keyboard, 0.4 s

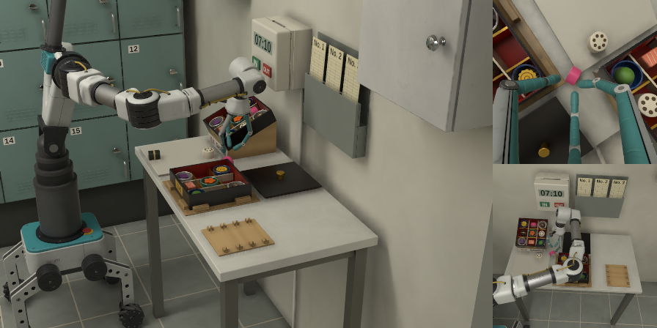R -52 968 2188, -15 97 17, 63 -4 78, 29, tips 0 -36 199, 12 7 199, -12 6 199. Base. Camera 1047, 0 43 90, 100 0 0

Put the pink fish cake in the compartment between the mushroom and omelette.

> a1 f30 w9 j2
